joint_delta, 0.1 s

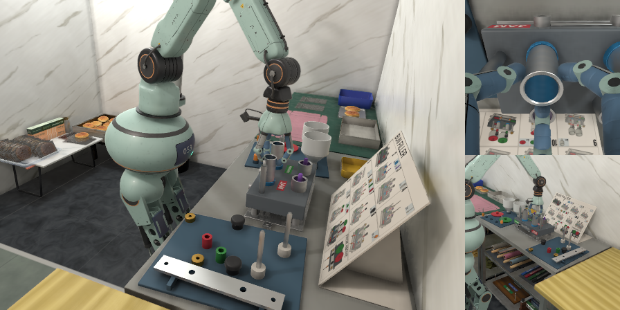R joints 19 29 107 2 41 -80, 445 -162 159, -2 0 -100, 51 86 -1, 36, tips 0 -28 146, 23 12 146, -21 12 145. Torso joints 313. Base. Camera 604 -993 543, -29 87 -41, 94 34 5

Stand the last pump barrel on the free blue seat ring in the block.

R500498500500503500498t500499500i501501500m499501500 B500500500
